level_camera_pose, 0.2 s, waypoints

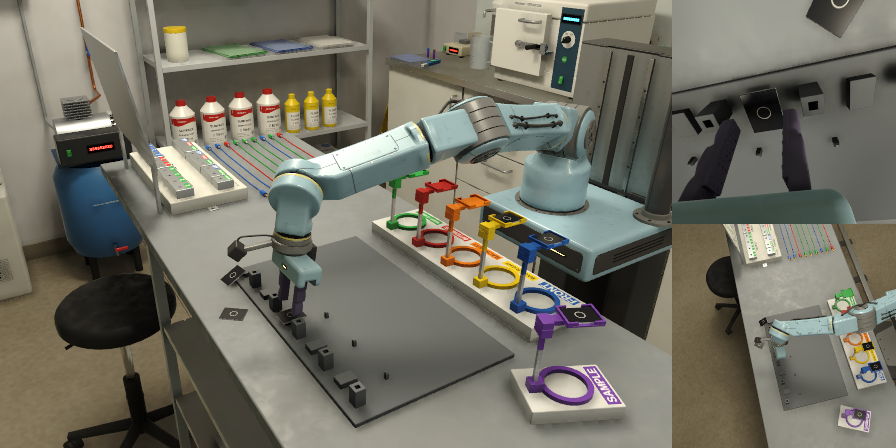R -94 562 872, -15 99 -8, -50 0 86, 41. Base. Camera 612, 0 44 90, 100 1 0
R477641468485599492450500586041 B500500500

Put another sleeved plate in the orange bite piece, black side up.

R477643468
